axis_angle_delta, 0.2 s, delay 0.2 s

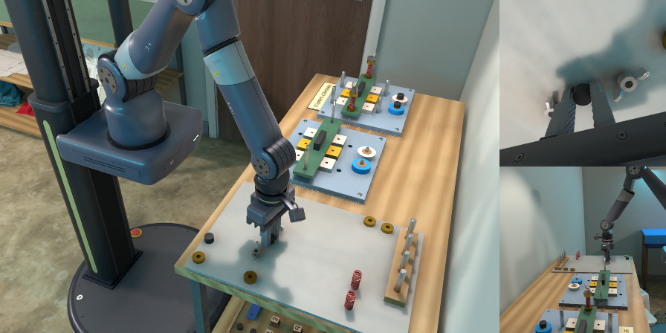R 477 -119 803, 1 0 -100, -28 -96 -1, 21. Base. Camera 697 -754 1531, -31 72 -62, 92 40 1

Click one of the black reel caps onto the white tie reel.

position: 0.0 0.1 0.7; gripper: 0.0
base: 0.0 0.0 0.0
